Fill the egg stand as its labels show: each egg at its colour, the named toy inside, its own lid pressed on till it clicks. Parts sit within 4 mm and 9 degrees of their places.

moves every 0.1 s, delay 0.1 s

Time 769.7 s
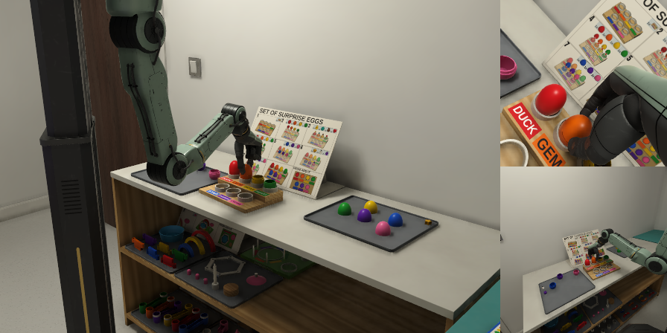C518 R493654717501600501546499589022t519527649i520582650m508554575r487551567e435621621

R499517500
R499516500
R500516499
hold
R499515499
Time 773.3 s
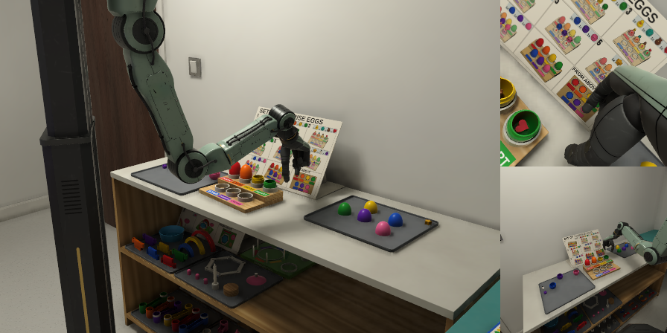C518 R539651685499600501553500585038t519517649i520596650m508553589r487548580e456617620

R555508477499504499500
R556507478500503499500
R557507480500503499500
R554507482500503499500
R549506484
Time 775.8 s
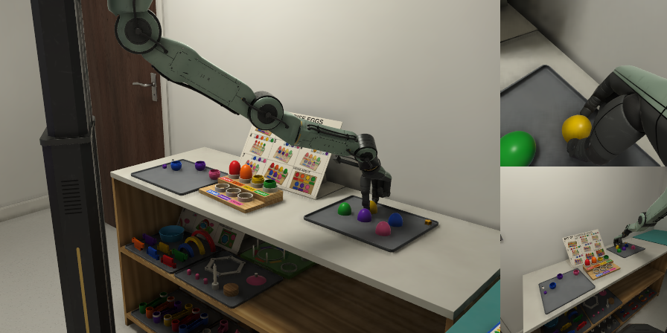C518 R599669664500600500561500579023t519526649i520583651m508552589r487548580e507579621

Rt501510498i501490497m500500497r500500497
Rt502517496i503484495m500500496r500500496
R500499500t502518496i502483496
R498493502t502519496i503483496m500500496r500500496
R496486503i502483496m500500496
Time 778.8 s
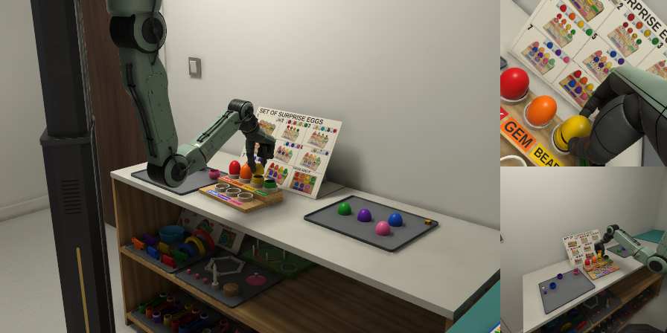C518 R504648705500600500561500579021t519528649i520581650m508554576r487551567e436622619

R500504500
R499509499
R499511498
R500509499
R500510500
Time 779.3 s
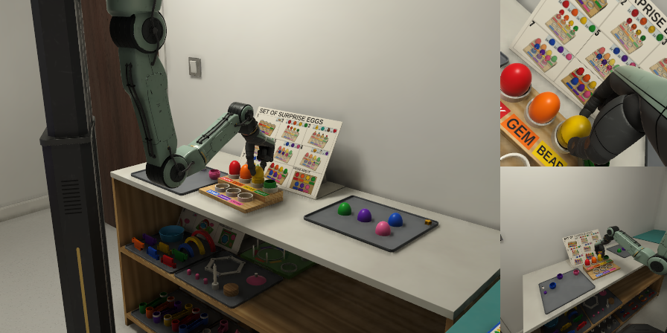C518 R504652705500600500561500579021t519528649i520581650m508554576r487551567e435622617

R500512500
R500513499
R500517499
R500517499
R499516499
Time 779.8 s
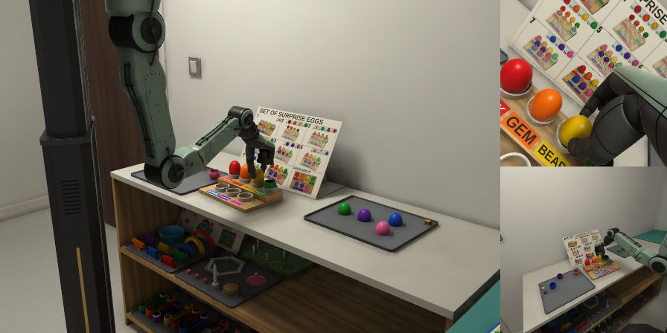C518 R504654705501600501561499579022t519526649i520581650m508554576r487551567e435622617

hold
hold
R499508499
R499501499
R500498500
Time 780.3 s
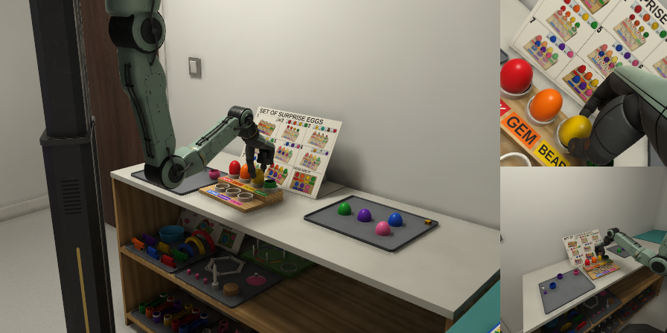C518 R504653705500600500561500579021t519527649i520581650m508554576r487551567e435622617

R500496499
R499496499
hold
R500499500
hold
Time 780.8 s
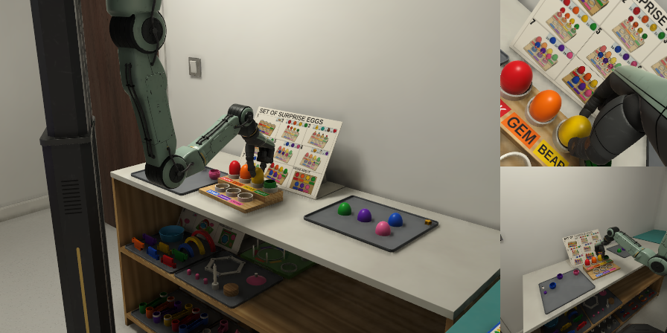C518 R504652705500600500561500579021t519527649i520581650m508554576r487551567e435622617

Rt501514497i502486496
R500502500t501505499i501495499
R500504500t500499500i500501500
hold
Ri500501500
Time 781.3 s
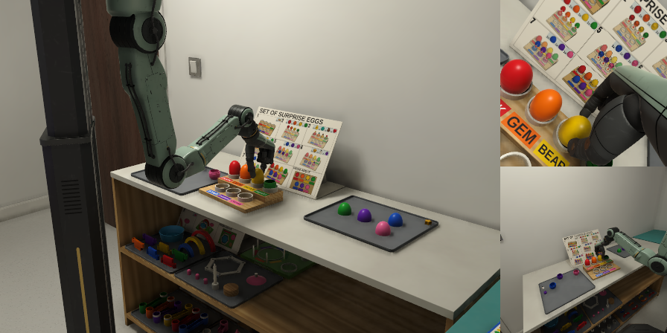C518 R504653705500600500561500579024t519525649i520583650m508554576r487551567e435622617

Rt500499500
Rt500497500i499503500
Rt500494500i499508500m500499504r500499504
Rt501492500i500510500m500499507r500497507
R500497500t501493500i500509500m500500507r500498509
R500492500t500497500m500500507r500499507
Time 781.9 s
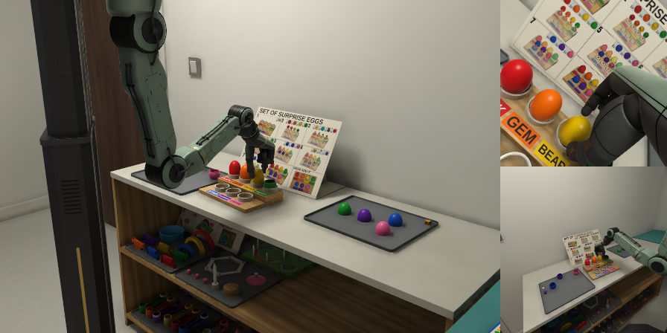C518 R504653705500600500561500579035t519518649i519592650m508553581r487549572e435622617

R500483500t500499500m500500507r500500505
R503478498
R515483491r500500502
R528492483
R538502476500501500500
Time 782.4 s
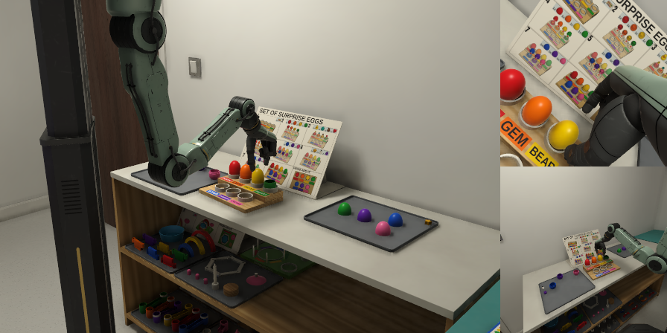C518 R508645702500600500561500579039t519516649i519595650m508553589r487549579e439621619

R544507473500502500500
R545509472500502500500
R545510472m500500501
R545511472500502499500
R545511471500503499500
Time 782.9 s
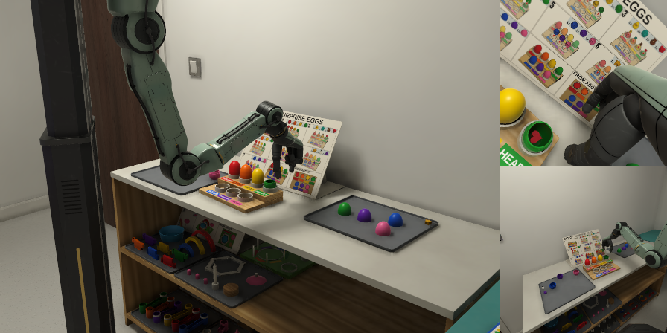C518 R533649687499600500563500578039t519516649i519595650m508553589r487549580e449619619

R545510471
R545510472499502499500
R545511472
R545511473500502499500
R544511473500502499500
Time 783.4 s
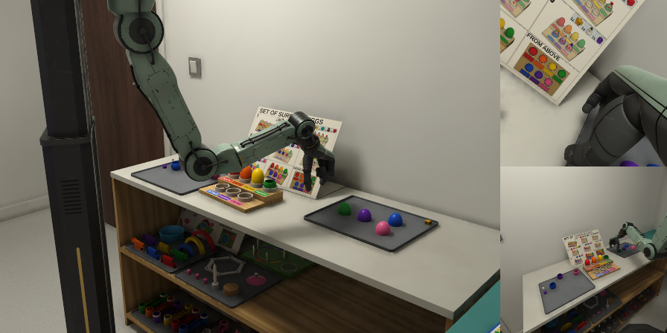C518 R558655671500600500566500575039t519516649i519595650m508553590r487549580e464614618

R541512474500502499500
R532513479
R522513486
R511508494
hold
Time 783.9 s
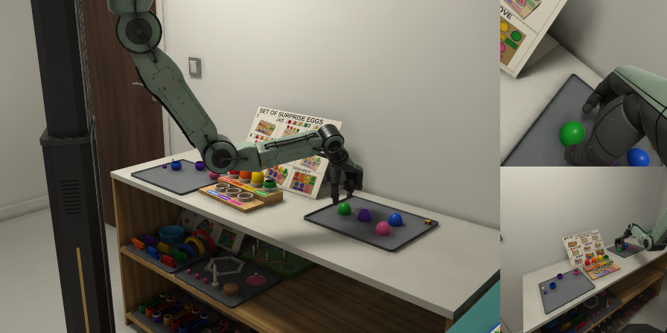C518 R576662660500600500567500574039t519516649i519595650m508553590r487549580e475609616

hold
R499500500500501500500
hold
hold
R500510501t500502500i500498500
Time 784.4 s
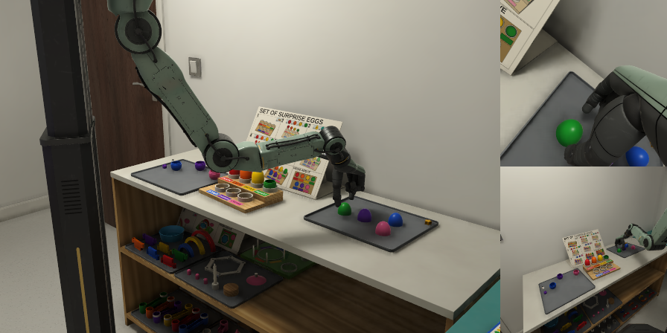C518 R576662660500600500568500573039t519516649i519595650m508553590r487549580e475609616

R501519501t500505500i500495500
R501518501i500495500
R501510500t500505500i500494500
R500504500t500504500i500494500
R499501500t500504500i500494500
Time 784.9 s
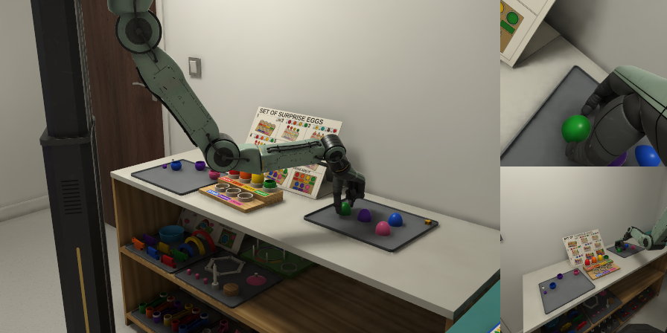C518 R576669660500600500568500573030t519522649i519589650m508553590r487549580e475609616

R499500500t500504500i500494500
Rt500504500i501494500
Rt500504500i501493500
Rt500503499i500496499
Rt501510498i501490497m500500497r500500498
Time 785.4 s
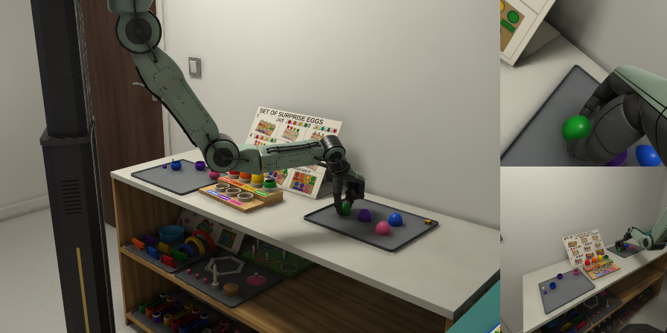C518 R576669660500600500568500573023t519525649i520582651m508553590r487549580e475609616

Rt501517496i502485495m500499496r500500496
R499499500t502519496i503483495
R496491502m500500496r500500496
R491483505t501518496m500500496r500500497
R480478511m500500496r500500497
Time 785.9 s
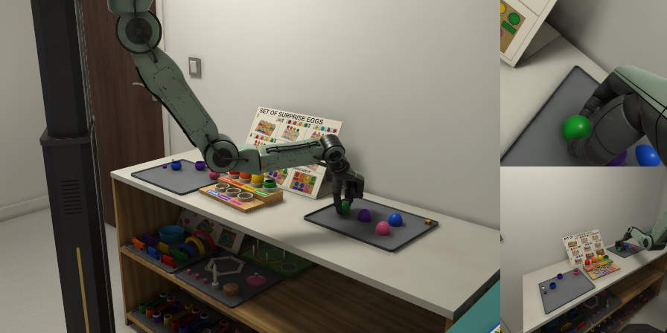C518 R575667661500600500568500573020t520527648i521580650m508552585r487549575e473610616

R469478517i502483496m500500496r500501497
R461482520
R458485522m500500496r500501497
R458487523
R458488523m500501497r500501497
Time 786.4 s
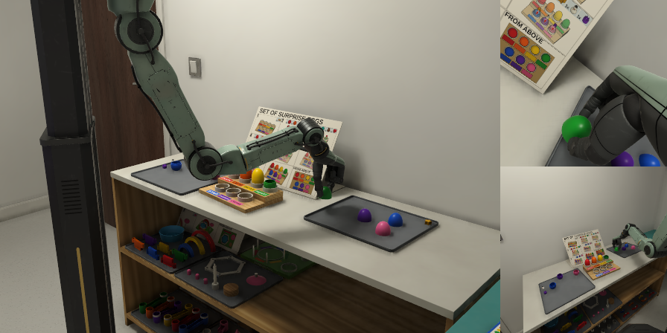C518 R556656671501600500568499573020t520527648i520580650m508552578r487550570e457617617

R457489522
R457489522
R457489523
R457490523
R458491522
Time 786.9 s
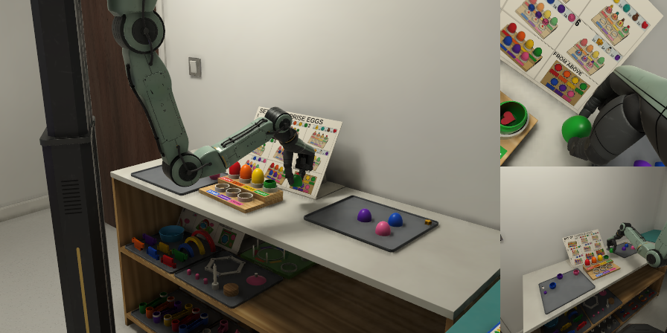C518 R532650683501600500568499573020t520527648i520580650m508553576r487551568e443621617

R461493521
R469498517
R478502511
R489502506
hold
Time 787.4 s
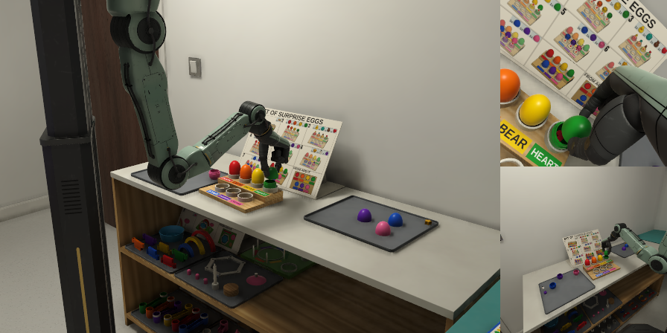C518 R515648692501600500568500573020t520527648i520581650m508553576r487551568e436622615

hold
hold
R500505500
R499511499
R499511499
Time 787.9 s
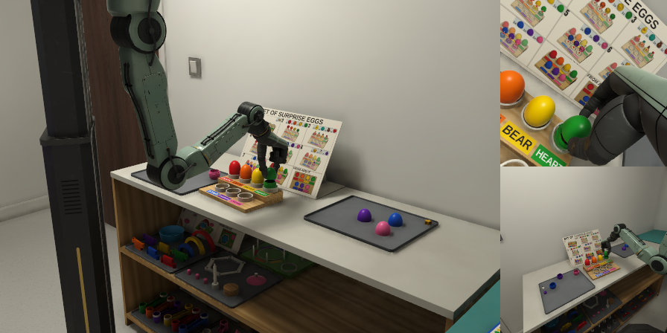C518 R515650692500600500568500573021t520527648i520581650m508553576r487551568e435622615

R500509500
R500510500
R500512500
R500514500
R500517500
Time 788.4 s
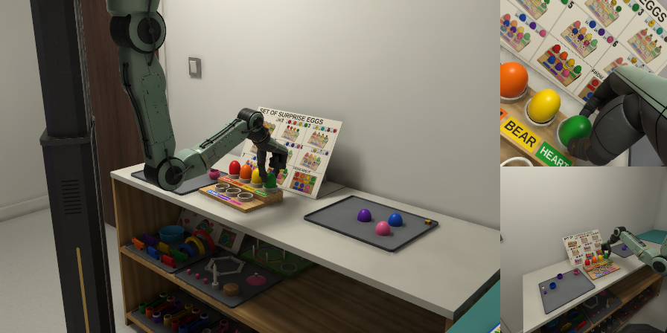C518 R515654692501600501568499573021t519526648i520581650m508553576r487551568e434622614

hold
hold
R499508499
R499501499
R500498500
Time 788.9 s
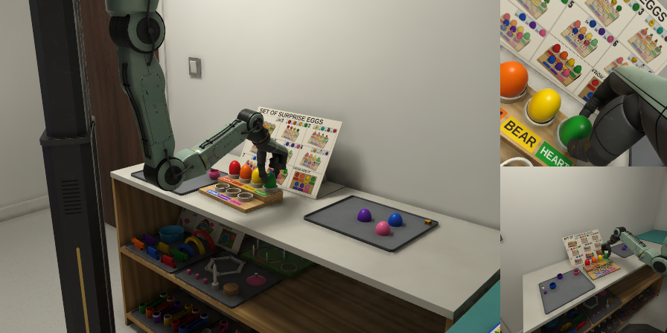C518 R515654692500600501568499573021t519526648i520580650m508553576r487551568e435622614

R500495499
hold
R500497500
hold
hold
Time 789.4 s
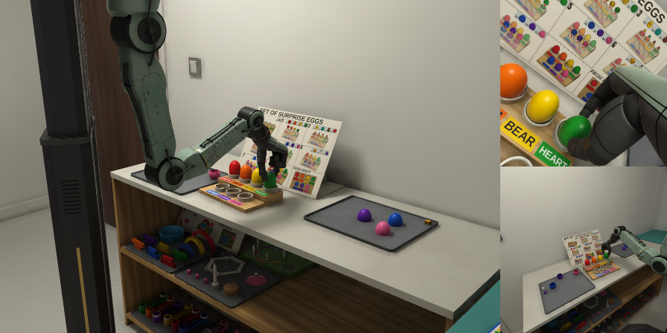C518 R515652692500600500568500573021t519527648i520581650m508553576r487551568e435622614

R500503500t501513498i502486497r500501500
R499504500t500504499i500495499
R499503500t500499500i500501500r500499500
Rr500499500
Ri500501500
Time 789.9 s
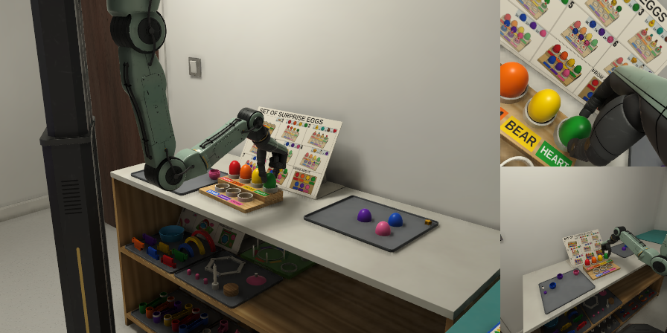C518 R514653692500600500568500573024t519525648i520582650m508553576r487550568e435622614

Rt500499500i500501500
Rt500497500i499503500
R500500500t500493500i499509500m500499504r500499503
R500496500t501491500i500511500m500500507r500499506
R500491500t500490500i500511499m500500507r500498508
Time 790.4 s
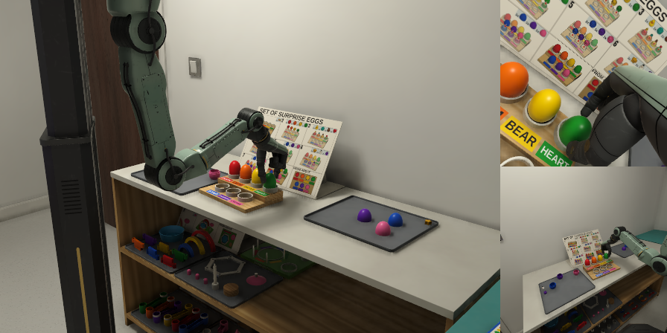C518 R514653692500600500568500573034t519518648i519591650m508553580r487549571e435622614

R500483500t500495500m499500507r500499507
R499478502t500499500m499499506r500499505
R491482512500499500500i500501500r500500503
R481490523499497500500m500500503r500500502
R471496535499495500500
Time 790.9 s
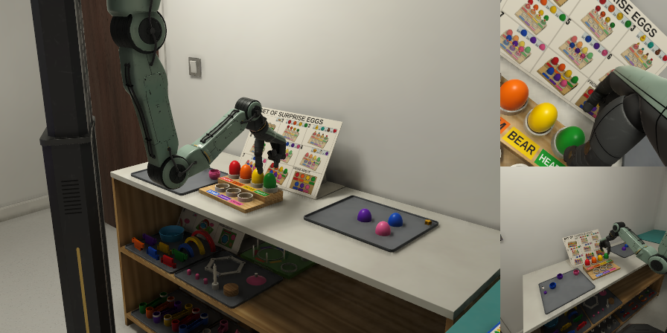C518 R510644697500600500567500575041t520514648i519597650m508552589r487548579e437622617

R465500544500492500500
R462504547500490501500
R462505546501490501500
R462505546501489500500
R461505546501488500500
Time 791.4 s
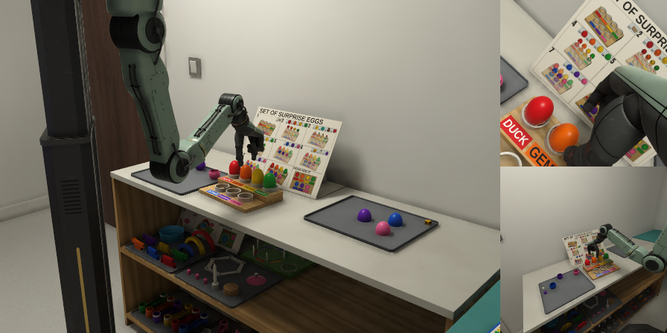C518 R490646723501600499552500585041t520514648i519597650m508552590r487548579e437620626

R459505545501488501500
R458506543501488501500
R457506542501488500500
R455505541501488500500
R453505538501487501500
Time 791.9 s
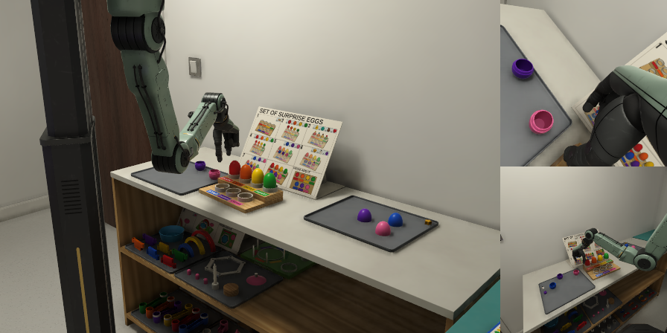C518 R466649747501600499532500595041t520514648i519597650m508552590r487548579e435617639

R453505537501487501500
R452506535501488501500
R450506533501489500500
R449506532501489500500
R448507531501489501500
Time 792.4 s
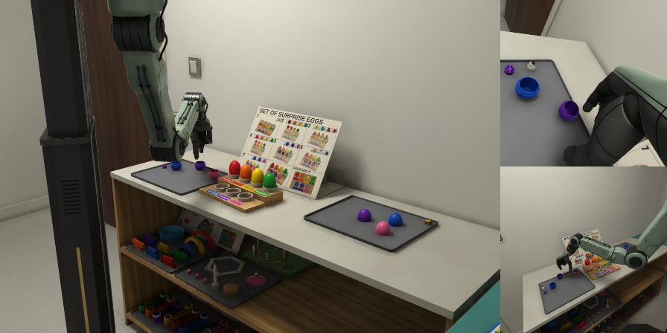C518 R438652766501600499509501600041t520514648i519597650m508552590r487548579e430612652

R451510529501491501500
R457513526501492501500
R470516518501494501500
R483517510501497500500
R494511504
